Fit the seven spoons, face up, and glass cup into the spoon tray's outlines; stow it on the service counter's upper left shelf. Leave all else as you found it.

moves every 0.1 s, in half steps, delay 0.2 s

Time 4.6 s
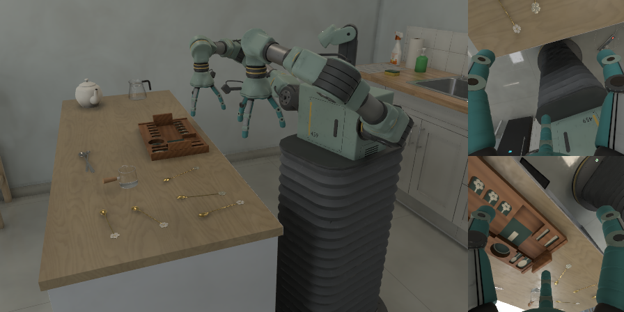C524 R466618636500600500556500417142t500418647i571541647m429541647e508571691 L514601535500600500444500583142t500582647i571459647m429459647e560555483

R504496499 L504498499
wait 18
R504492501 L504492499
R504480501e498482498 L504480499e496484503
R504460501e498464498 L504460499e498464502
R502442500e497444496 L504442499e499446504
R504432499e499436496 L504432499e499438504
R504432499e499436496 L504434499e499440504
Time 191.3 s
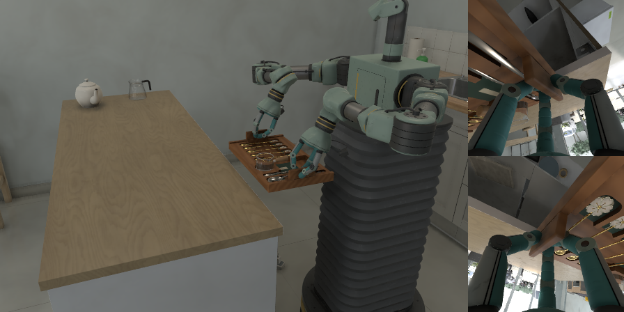C524 R519637607456588484532499405004t500485645i507506643m497506645e531595684 L547637524455588485532500405004t500515645i504495645m494494643e604584469

R502540502t501528481m521474477e500544498 L502540502t499471480i479525477e498546500
R502548502e500550498 L504546501e498550500
R502556502e500558498 L504554501e500556500
R502558502e500562498 L504558501e500560500
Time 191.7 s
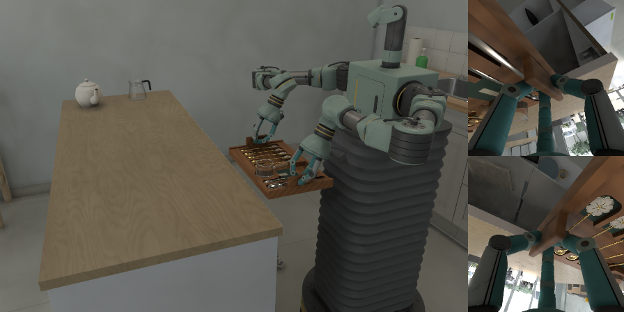C524 R519644607456588484532499405004t500485645i506506643m497506645e531600684 L547643524455588485532501405004t500515645i504495645m494494643e604590469

R502558502t501528481e500562498 L502558502e500562500
R502554502t501528481e500560498 L502554500e500562500
R504554501t501528481e500560498 L502554500e500560500
R504550501t501528481e500558498 L504552501t499471480e500558500
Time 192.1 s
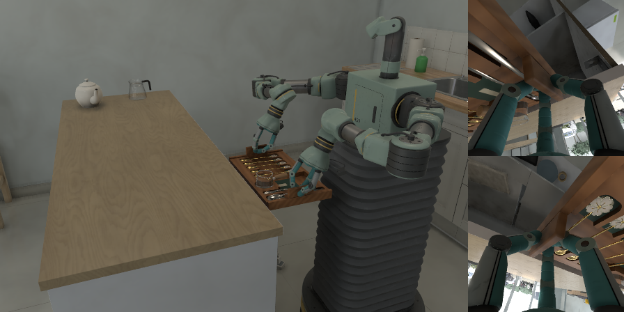C524 R519654607456588484532499405004t500485645i506506643m497506645e531610684 L547654524456588485532500405004t500515645i504495645m494494643e604599469

R504548501t501528480e500554498 L504548501t499471480e500554500
R502544502t501528480m520474477e500550498 L504544501t499471480e500550500
R502546502t501528480e500552498 L502544502t499471480e500552500
R502548502t501528480e500554498 L502548502t499471480i479525478e500554500
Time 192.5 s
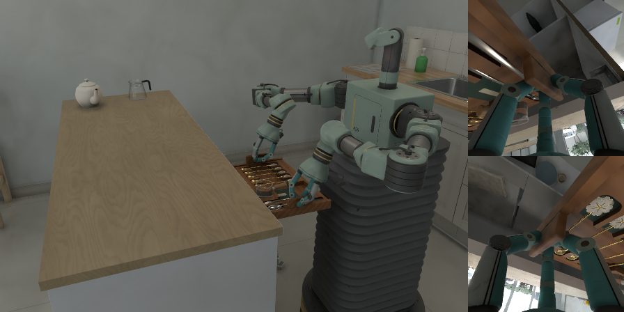C524 R519663607456588484532499405004t500485645i506506643m497506645e531620684 L547663524456588485532500405004t500515645i504495645m494494643e604609469

R502548502t501528481e500556498 L502548502t499471480e500556500
R502550502t501528481e500556498 L502550502t499471480e500556500
R502552502t501528480e500558498 L504552499t499471480e500558500
R504552501t501528480m520474478e500558498 L504552499t499470480e500558500
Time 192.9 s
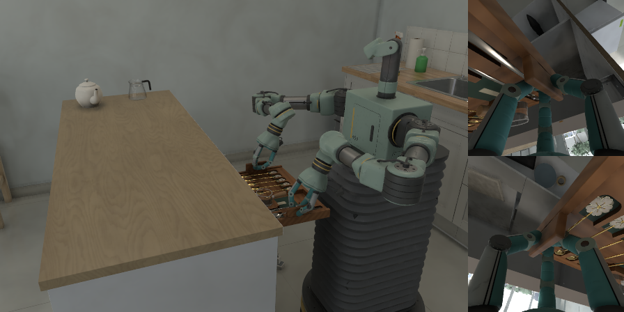C524 R519672607456588484532499405004t500485645i506506643m496506645e531628684 L547672524455588485532501405004t500515645i504495646m494494643e604618469

R504550501t501528480e500554498 L504550499t499470480e500556500
R502544502t501528480e500550498 L504544501t499471479e500550500
R502548502t501528480e500552498 L504546501t499471479e500552500
R502548502t501528480e500554498 L504548501t499470480i480526478e500554500
